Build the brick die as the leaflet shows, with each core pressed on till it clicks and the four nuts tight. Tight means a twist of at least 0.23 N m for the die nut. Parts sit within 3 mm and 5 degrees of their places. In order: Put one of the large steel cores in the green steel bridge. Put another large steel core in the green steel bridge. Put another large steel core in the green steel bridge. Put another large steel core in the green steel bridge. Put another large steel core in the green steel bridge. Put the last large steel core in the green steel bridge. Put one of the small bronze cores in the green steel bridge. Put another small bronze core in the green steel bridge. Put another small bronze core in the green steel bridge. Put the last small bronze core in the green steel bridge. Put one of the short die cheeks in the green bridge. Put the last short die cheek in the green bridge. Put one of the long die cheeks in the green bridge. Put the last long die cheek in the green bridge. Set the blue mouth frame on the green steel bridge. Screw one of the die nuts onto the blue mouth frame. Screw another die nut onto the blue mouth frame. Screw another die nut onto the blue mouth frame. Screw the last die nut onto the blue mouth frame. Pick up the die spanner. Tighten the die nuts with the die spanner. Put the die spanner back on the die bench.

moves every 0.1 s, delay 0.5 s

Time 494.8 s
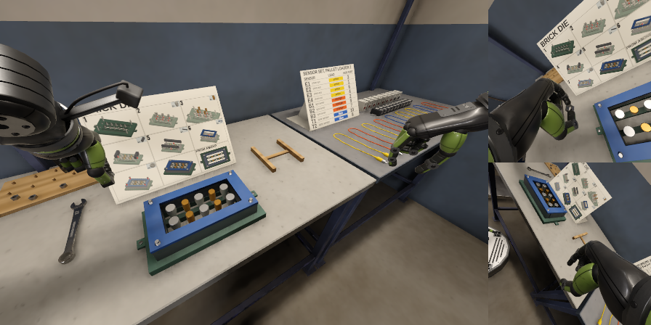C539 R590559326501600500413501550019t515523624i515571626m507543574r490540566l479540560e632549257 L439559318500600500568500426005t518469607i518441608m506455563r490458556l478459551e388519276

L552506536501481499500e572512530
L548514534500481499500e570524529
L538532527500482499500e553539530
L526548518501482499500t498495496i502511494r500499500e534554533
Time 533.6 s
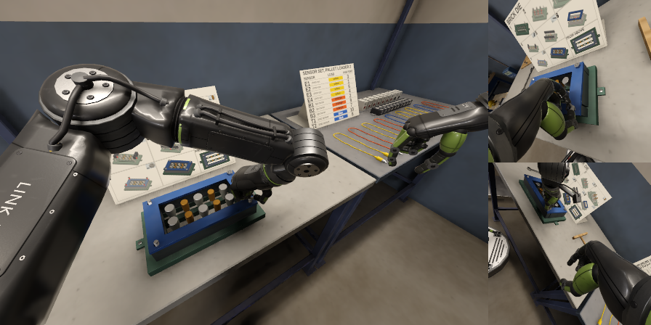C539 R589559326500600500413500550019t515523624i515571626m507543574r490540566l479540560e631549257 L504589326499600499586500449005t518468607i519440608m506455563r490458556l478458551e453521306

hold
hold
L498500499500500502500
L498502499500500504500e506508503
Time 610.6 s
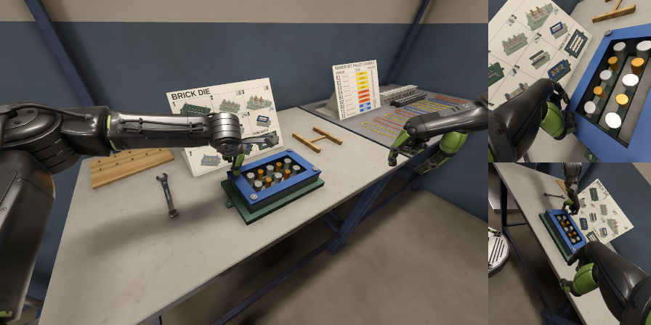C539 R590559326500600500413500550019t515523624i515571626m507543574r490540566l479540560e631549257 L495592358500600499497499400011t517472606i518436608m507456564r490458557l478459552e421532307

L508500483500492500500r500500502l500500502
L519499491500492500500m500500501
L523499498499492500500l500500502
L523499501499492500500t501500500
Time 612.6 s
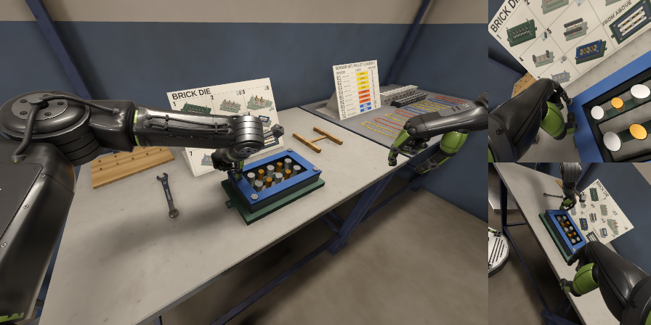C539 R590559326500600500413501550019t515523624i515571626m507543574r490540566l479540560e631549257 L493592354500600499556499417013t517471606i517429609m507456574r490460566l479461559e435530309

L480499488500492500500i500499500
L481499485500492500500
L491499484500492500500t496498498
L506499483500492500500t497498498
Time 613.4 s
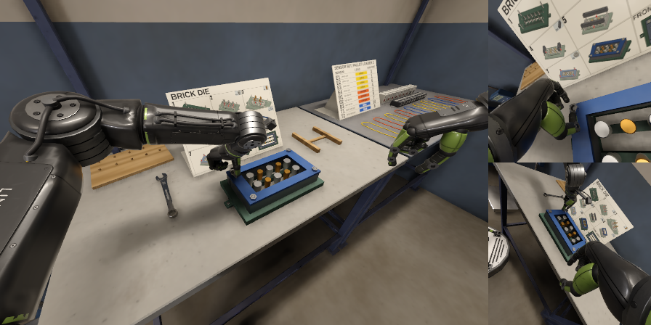C539 R589559326500600500413500550019t515523624i515571626m507543574r490540566l479540560e631549257 L486592354500600499574499433011t518472607i518434607m507456574r490460566l479461559e434530309

L503499514500492500500i501506499
L487499512500492500500
L479499502500492500500i500501500e491499500
L481499489501492500500e488495499
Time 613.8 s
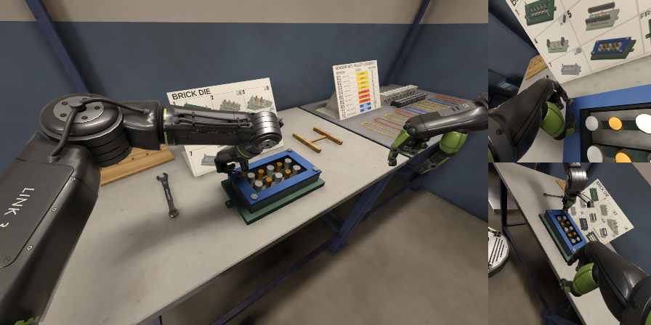C539 R590559326500600500413501550019t515523624i515571626m507543574r490540566l479540560e631549257 L494592355500600499582500443013t517472606i517430609m507456574r490460566l479461559e445532311

L486499482501493500500i500499500e488494498
L488499479500492500500e491493498
L498499482500491500500t497497498e504492497
L513499488500492500500t498498498e520495498
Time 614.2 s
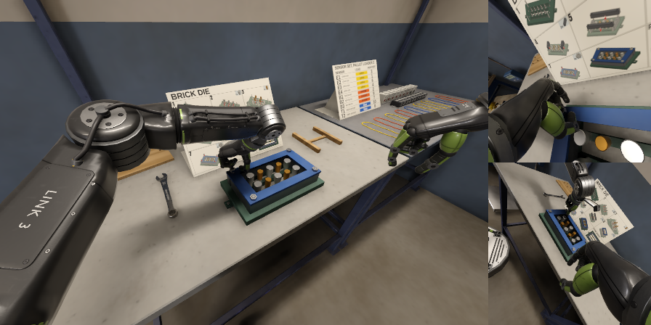C539 R589559326500600500413500550019t515523624i515571626m507543574r490540566l479540560e631549257 L491592359500600499589500454011t518472607i518435608m507456574r490460566l479461559e447533311

L518499500499492500500t499500499
L515499512499492500500
L509500519500492500500
L507500521501493499500
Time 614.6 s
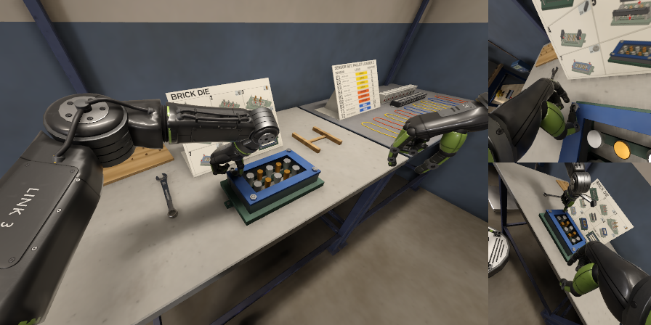C539 R589559326500600500413500550019t515523624i515571626m507543574r490540566l479540560e631549257 L488592352500600500594500465011t518472607i518434608m507456574r490460566l479461559e444530310

L497500515500493500500t501500501i501506498
L483499507500492500500i501504499
L480498495501492500500i500501500
L486499483501492500500
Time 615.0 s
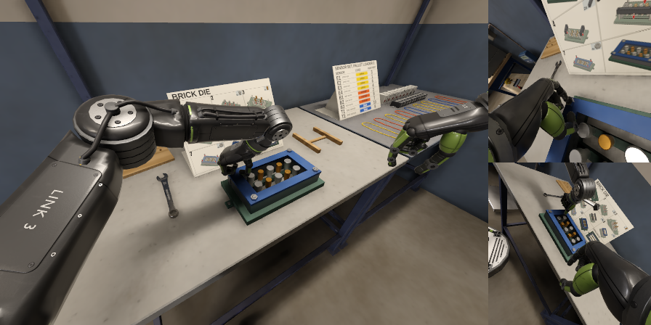C539 R589559326500600500413501550019t515523624i515571626m507543574r490540566l479540560e631549257 L494593356499600499597500477014t517472606i517429609m507456574r490460566l479461559e455533311

L495499477500492500500e492495499
L500499476499492500500t498498499
L499499483500495500500
L499499492500498500500
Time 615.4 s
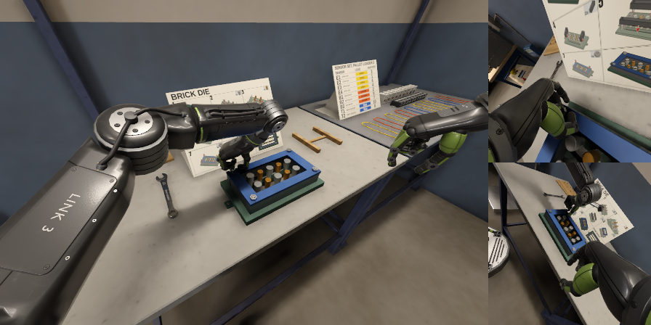C539 R589560326500600500413501550019t515523624i515571626m507543574r490540566l479540560e631549257 L489593359500600499599500489011t518472607i518435608m507456574r490460566l479461559e454534311

L499499498
hold
hold
hold
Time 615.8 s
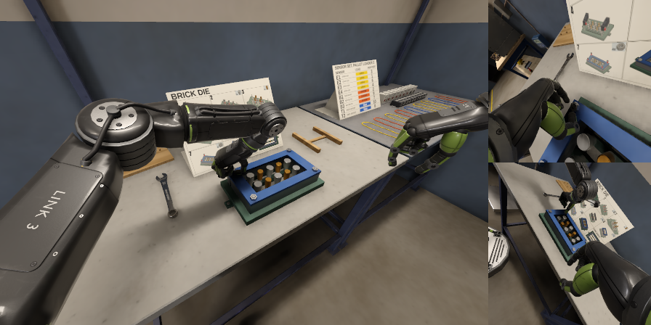C539 R589559326500600500413500550019t515523624i515571626m507543574r490540566l479540560e631549257 L489592351500600499600500499011t517472607i518435608m507456574r490460566l479461559e451533311

L507498499
L514498502
L512498509e518510500
L506499516
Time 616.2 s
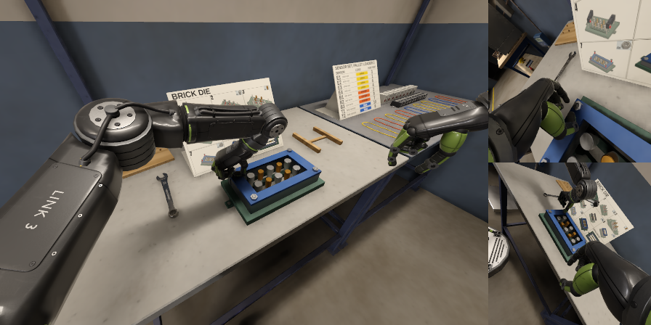C539 R589559326500600500413501550019t515523624i515571626m507543574r490540566l479540560e631549257 L489592350500600499600500500011t517472606i518435608m507456574r490460566l479461559e451533311

L502500520
L500500522
L492500513i501506498
L482499502
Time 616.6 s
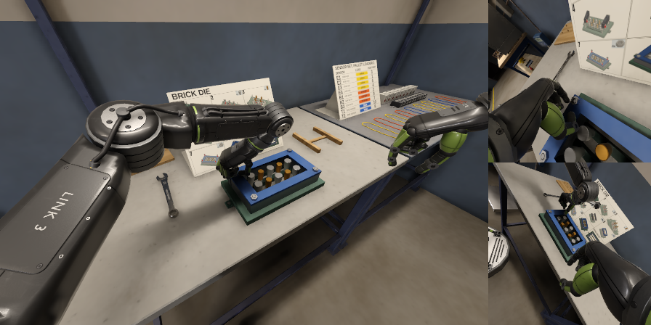C539 R589559326500600500413500550019t515523624i515571626m507543574r490540566l479540560e631549257 L493592352499600499600501499011t517471606i518435608m507456574r490460566l479461559e457535311

L482498490i500501500
L490498481i500499500
L495498478i500499500
L498500477e489494499
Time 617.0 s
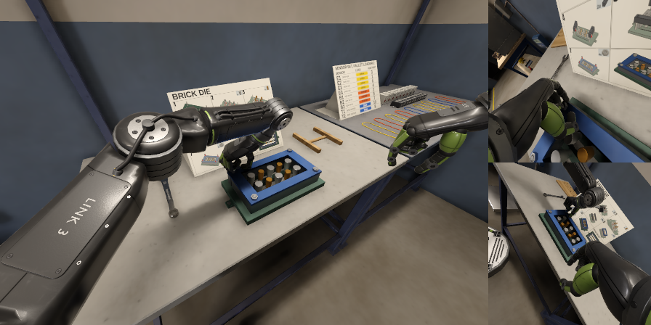C539 R589559326500600500413501550019t515523624i515571626m507543574r490540566l479540560e631549257 L493593360500600498600500500011t517471606i517434608m507456574r490460566l479461559e461538310

L505500484e503495498
L516499495t498499499
L515499508t500500499
L508500517t501500500
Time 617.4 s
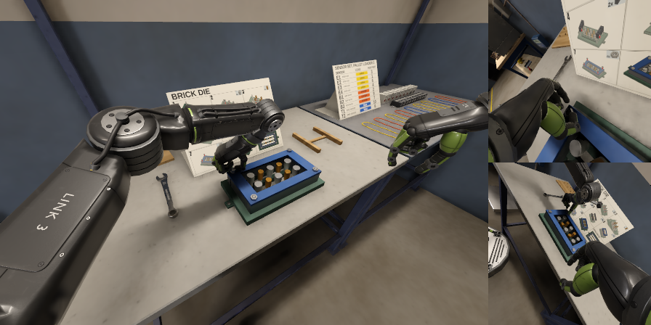C539 R589559326500600500413501550019t515523624i515571626m507543574r490540566l479540560e631549256 L489592354500600499600500499014t521474608i518434608m507456574r490460566l479461559e452535311

L503500521t501500500
L501499521i501504499e515511498
L492500512i501506498
L481499501
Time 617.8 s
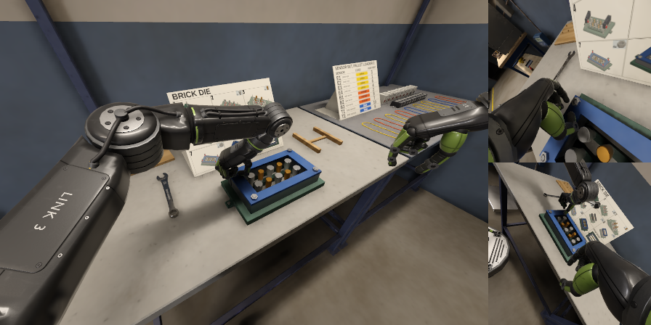C539 R589559326500600500413500550019t515523624i515571626m507543574r490540566l479540560e631549257 L493592352500600499600500499011t517472606i518434608m507456574r490460566l479461559e457535311

L482498490i500501500
L490498481
L496499478i500499500e486494500
L499500476t495498500e490491498
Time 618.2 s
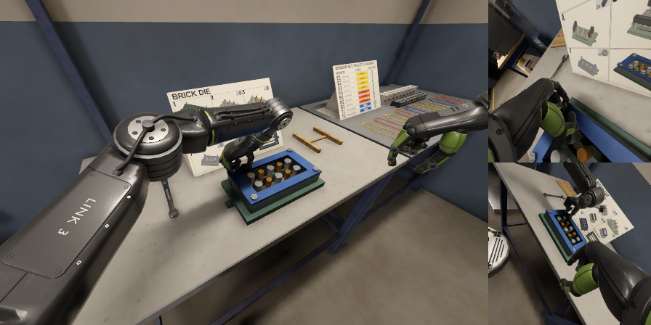C539 R589559326500600500413501550019t515523624i515571626m507543574r490540566l479540560e631549257 L493592360500600498600500500011t518472606i518434608m507456574r490460566l479461559e461539311

L506499483t494497498
L515499495t497498499
L515500508
L508500518t501500500
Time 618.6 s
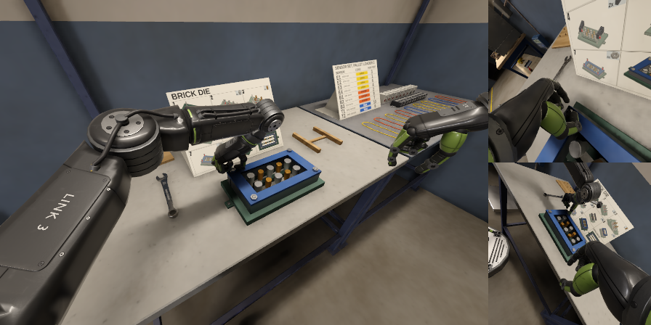C539 R589559326500600500413501550019t515523624i515571626m507543574r490540566l479540560e631549256 L489592354500600499600500499014t523474608i518435608m507456574r490460566l479461559e452536311

L503500521t501500500
L501499521501500499500i501504499
L492500512i501506498
L481499501i500504499
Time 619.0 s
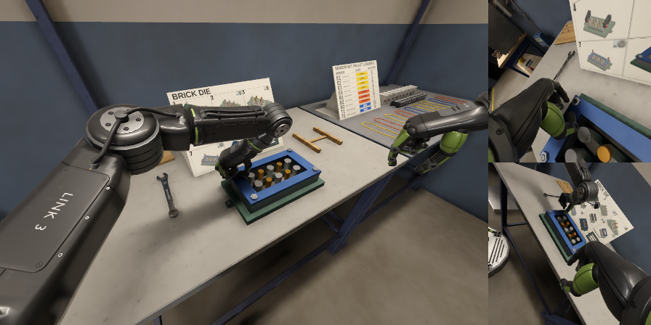C539 R589559326500600500413500550019t515523624i515571626m507543574r490540566l479540560e631549257 L493592352500600499600500499011t517471606i518434607m507456574r490460566l479461559e457536311

L482498490i500501500
L490498481
L495499478
L497499477i500499500
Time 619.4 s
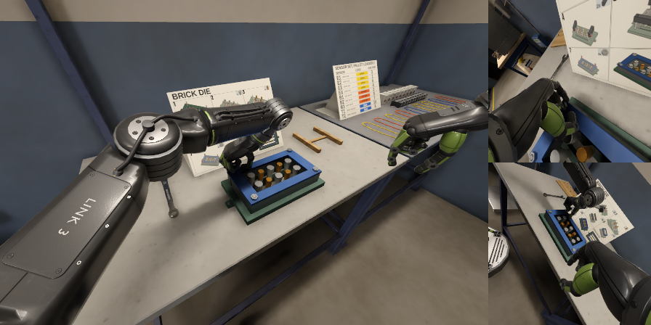C539 R589559326500600500413501550019t515523624i515571626m507543574r490540566l479540560e631549257 L493593360500600499600500500011t518472606i518434607m507456574r490460566l479461559e461538311

L506499484t495497498e504495498
L516499495t497498499
L515500508t499500500
L508500518
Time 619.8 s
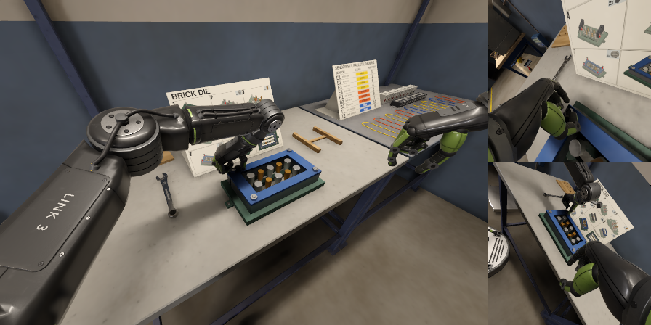C539 R589559326500600500413500550019t515523624i515571626m507543574r490540566l479540560e631549256 L489592354500600500600500499013t522474608i518435607m507456574r490460566l479461559e451536311

L503499521t501500500
L501500520
L492500512i501506498
L481499502
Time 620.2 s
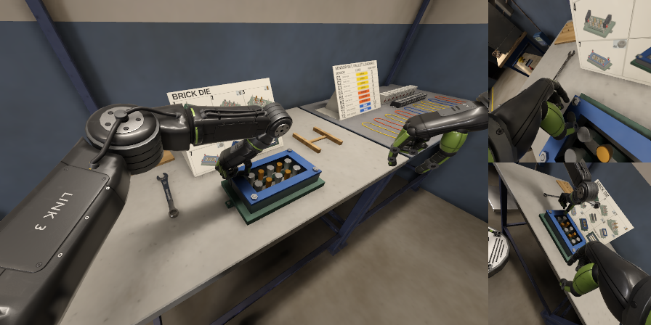C539 R589559326500600500413500550019t515523624i515571626m507543574r490540566l479540560e631549257 L493592352500600499600500500011t516471606i518434607m507456574r490460566l479461559e456536311

L482498490i500501500
L490498481
L495498478e486492500
L498499477e491490498
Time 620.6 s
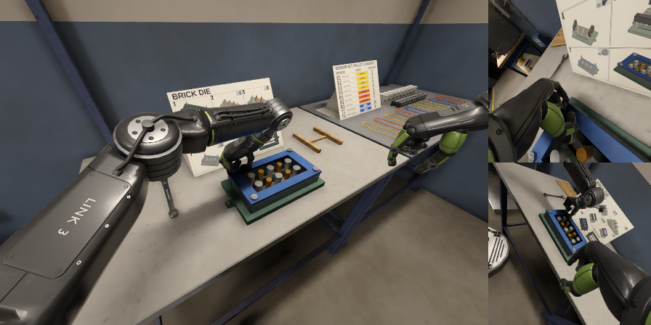C539 R589559326500600500413501550019t515523624i515571626m507543574r490540566l479540560e631549257 L493593360500600499600500500011t517471606i518434607m507456574r490460566l479461559e461538311

L505500484t495497498e503498499
L515500495
L515500508t500499500
L509499518t501500500
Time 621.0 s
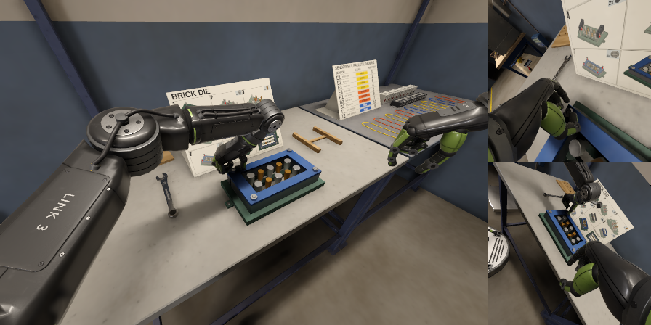C539 R589559326500600500413500550019t515523624i515571626m507543574r490540566l479540560e631549256 L489593354500600500600500499014t521474608i518435607m507456574r490460566l479461559e452535311

L503499521
L501500520
L492500512i501506498
L482499502
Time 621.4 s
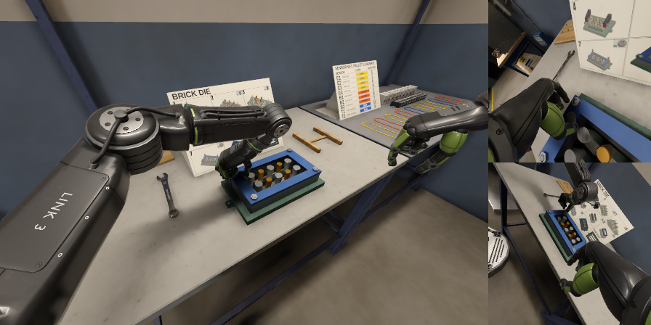C539 R589559326500600500413501550019t515523624i515571626m507543574r490540566l479540560e631549257 L493593352500600499600500500011t517471606i518435607m507456574r490460566l479461559e456536311

L482498490i500500501
L490498481i500499500e482491501
L498499477i500499500e488491499
L501500476e493492498
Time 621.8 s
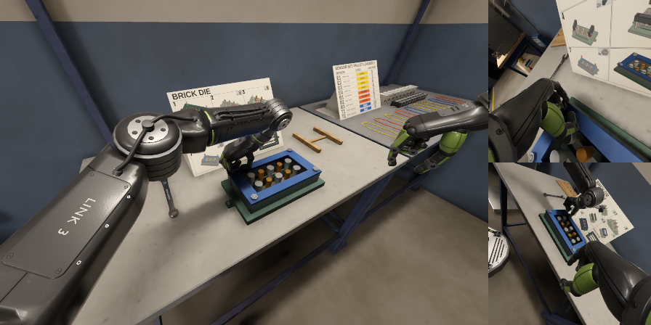C539 R589559326500600500413501550019t515523624i515571626m507543574r490540566l479540560e631549257 L493593360500600499600500500011t518472606i518435607m507456574r490460566l479461559e461538311

L499499483t495497499e496494498
hold
Lt499500500
Lt501501500
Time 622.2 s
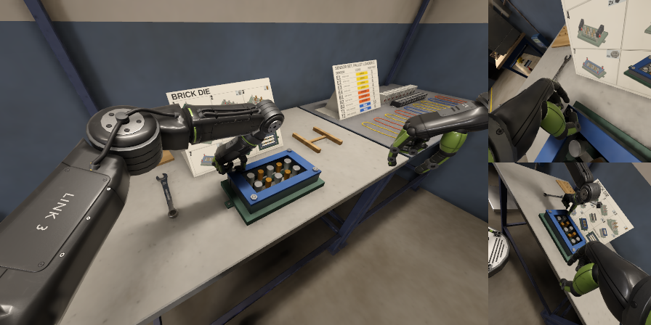C539 R589559326500600500413500550019t515523624i515571626m507543574r490540566l479540560e631549256 L489593354500600500600500500013t521474607i518435607m507456574r490460566l479461559e452535311

hold
hold
L507499499
L514498501e517508501
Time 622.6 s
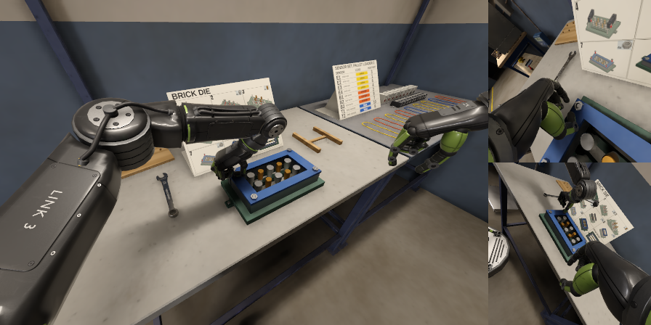C539 R589559326500600500413501550019t515523624i515571626m507543574r490540566l479540560e631549257 L489593350500600499600500500011t517471606i518434607m507456574r490460566l479461559e451533311

L513499509e518511500
L506500517
L502499520
L500499521i501505499
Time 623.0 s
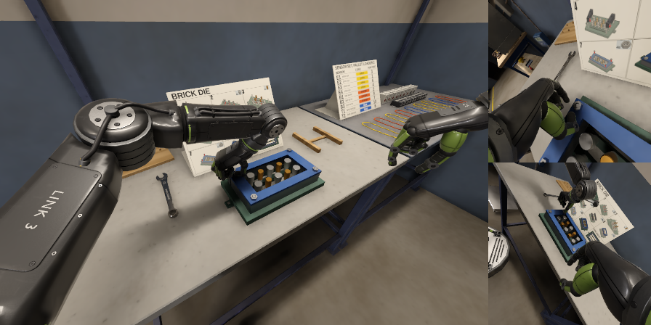C539 R589559326500600500413501550019t515523624i515571626m507543574r490540566l479540560e631549257 L490593350500600499600500500012t518472606i518434608m507456574r490460566l479461559e453533311

L492500513i501507498
L482499502
L482498490i500501500
L489498481i500499500
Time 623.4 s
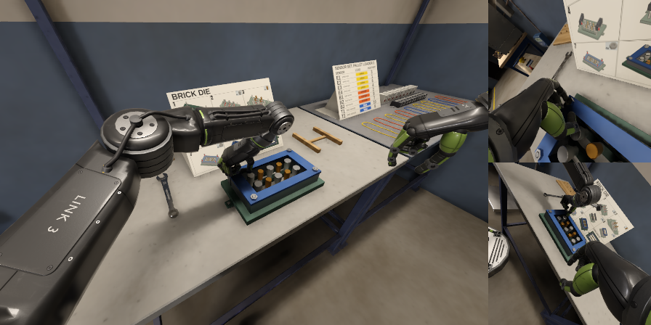C538 R589559326500600500413501550019t515523624i515571626m507543574r490540566l479540560e631549257 L494593357500600499600500500014t518472606i517429609m507456574r490460566l479461559e460537311

L495498478
L498499477t497497499e490493499
L506500484t495496498e504495498
L516499495t497497498
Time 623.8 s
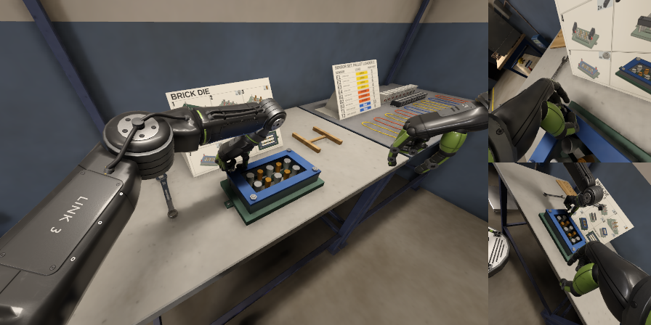C539 R589559326500600500413501550019t515523624i515571626m507543574r490540566l479540560e631549257 L489593358500600499600500500011t518472606i518436607m507456574r490460566l479461559e455537311

L515500508t499500500
L508500517
L503499521t501501500
L501499521t501500500
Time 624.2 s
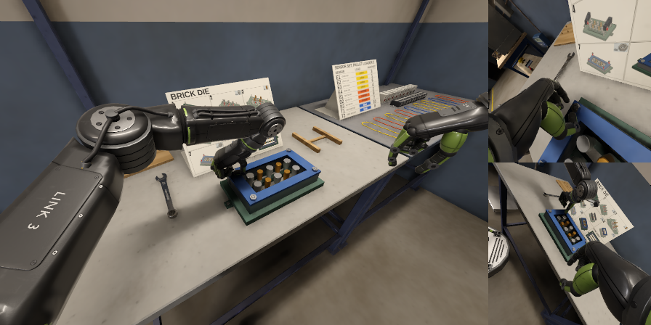C539 R589559326500600500413500550019t515523624i515571626m507543574r490540566l479540560e631549257 L489593351500600500600500500011t518472606i518435607m507456574r490460566l479461559e451534311

L492500512i501506498e501507502
L481499501
L482499490i500501500
L490499482
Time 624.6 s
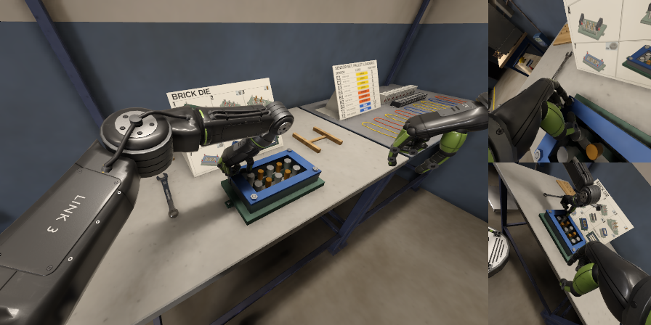C539 R589559326500600500413501550019t515523624i515571626m507543574r490540566l479540560e631549257 L494593357500600499600500500014t517472606i517430609m507456574r490460566l479461559e460537311

L496499478i500499500e487491499
L498499477t497498499
L505499483t495497498
L515499496t497498499
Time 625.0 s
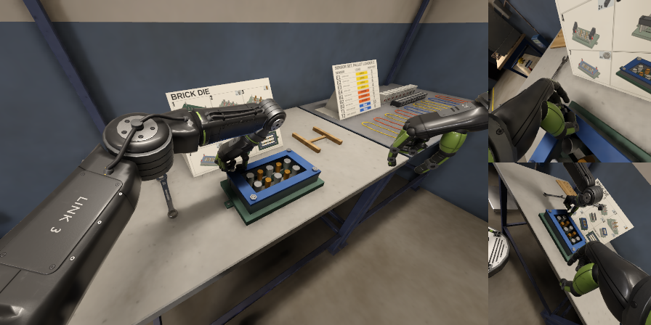C539 R589559326500600500413501550019t515523624i515571626m507543574r490540566l479540560e631549257 L489593358500600499600500500011t518471606i518435607m507456574r490460566l479461559e455538312

L515500508t499500500
L508500517t501500500
L503499521
L501499521i501504500
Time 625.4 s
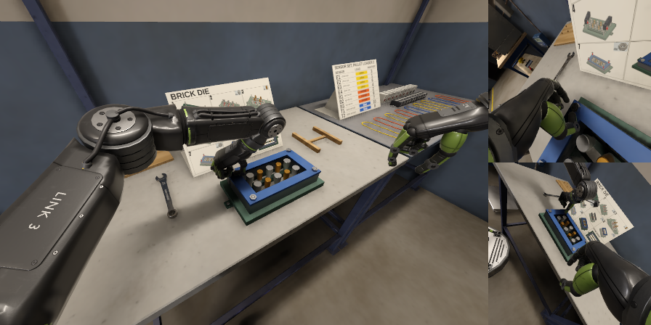C539 R589559326500600500413500550019t515523624i515571626m507543574r490540566l479540560e631549257 L489593351500600500600500500012t517472606i518434607m507456574r490460566l479461559e451535312

L492500512i501506499
L482499501
L482498490
L489498481i500499500
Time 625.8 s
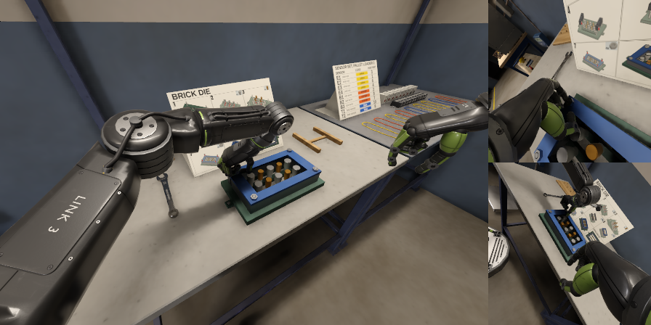C539 R589559326500600500413501550019t515523624i515571626m507543574r490540566l479540560e631549257 L494593357500600499600500500013t517471606i517429609m507456574r490460566l479461559e460538311

L495499478e487490499
L498499477t496497500e493488498
L506499484t494496499e504497499
L515499496
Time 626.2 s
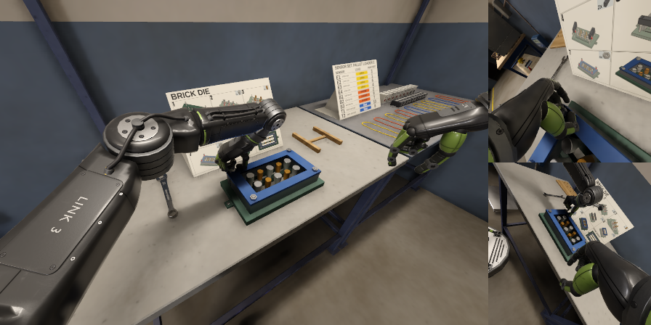C539 R589559326500600500413501550019t515523624i515571626m507543574r490540566l479540560e631549257 L489593358500600499600500500011t518472606i518435608m507456574r490460566l479461559e455538311

L515500508t500500499
L508500517t501501500
L504500521
L501500521i501504499
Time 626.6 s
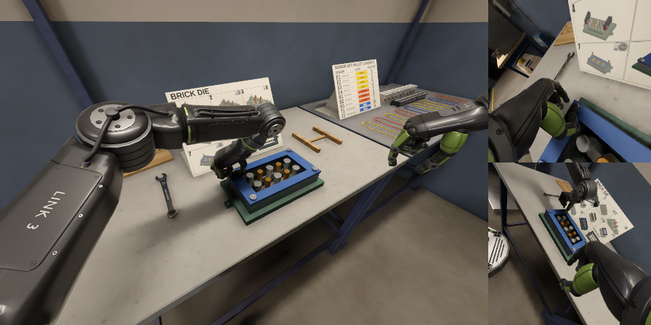C539 R589559326500600500413500550019t515523624i515571626m507543574r490540566l479540560e631549257 L489593351500600500600500500011t517472607i518434608m507456574r490460566l479461559e451534311

L492501512i501506498
L481499501e480501504
L482498490
L491499481i499500501
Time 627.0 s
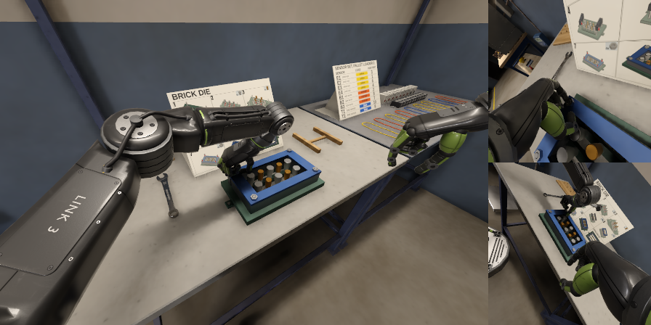C538 R589559326500600500413501550019t515523624i515571626m507543574r490540566l479540560e631549257 L494593357500600499600500500014t517472606i517429609m507456574r490460566l479461559e460537311

L498498477e488491499
L502499477t497498499e495489498
L503499488t496497499e503496499
L506499502e510504499
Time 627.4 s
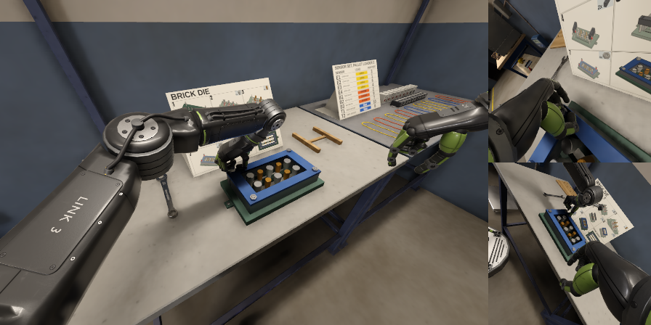C539 R589559326500600500413501550019t515523624i515571626m507543574r490540566l479540560e631549257 L489593358500600499600500500011t517472607i518435607m507456574r490460566l479461559e455538312

L505500510
L501500511t501500500
L499499506
L499499501i500499500
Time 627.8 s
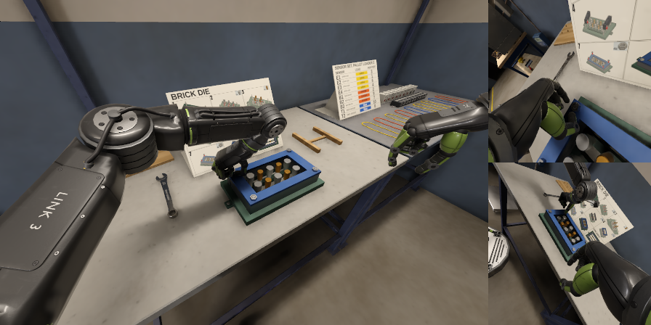C539 R589559326500600500413500550019t515523624i515571626m507543574r490540566l479540560e631549257 L489593351500600500600500500012t517472606i517435608m507456574r490460566l479461559e451535311

hold
hold
Lt500495500i501505500
L499499500500502500500
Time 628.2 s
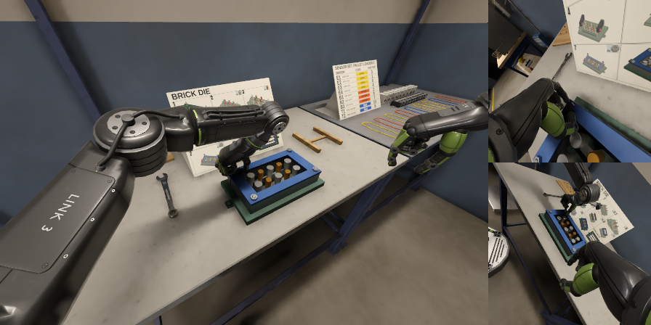C539 R589559326500600500413501550019t515523624i515571626m507543574r490540566l479540560e631549257 L491593355500600499600500500011t517471606i517435608m507456574r490460566l479461559e455536311

L499499500500510500500i501505500
L499499499500521500500t500501500i500501500
L499499500500537500500t500497498i500505497m500500499r500500499l500499499e477480496
L498500500500550499500t501492495i502510494m500500497r500500497l501499498e466474494
L498499499500556500500i502510495l501499497
